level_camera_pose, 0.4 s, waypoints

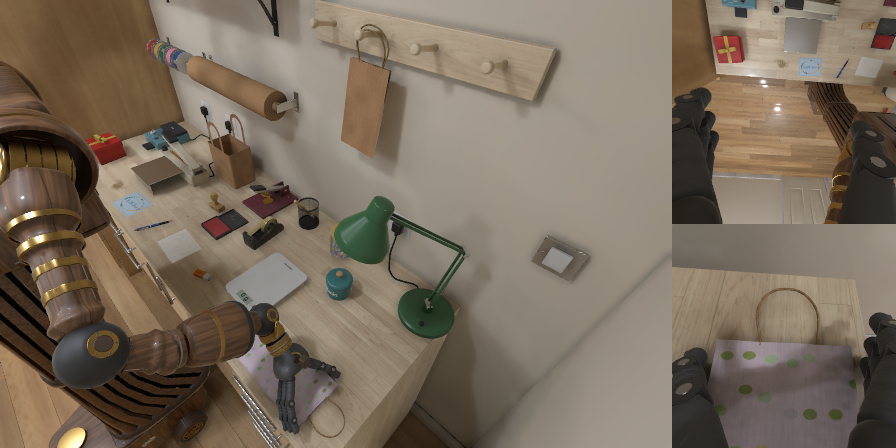R -33 857 308, 54 65 -54, -63 -11 -77, 126, tips 0 -84 140, 23 82 142, 0 82 142, -23 83 142. L -898 115 1234, 0 100 0, 72 0 -70, 126, tips 0 76 145, 23 -74 147, 0 -74 147, -23 -74 147. Camera 879, 1 67 74, 100 -2 0
R492714327554565446437489423126t500500500i500500500m500500500r500500500 L275529559500600500572500430126t500500500i500500500m500500500r500500500

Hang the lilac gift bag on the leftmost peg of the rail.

R492715327555565447437489423126t500499500
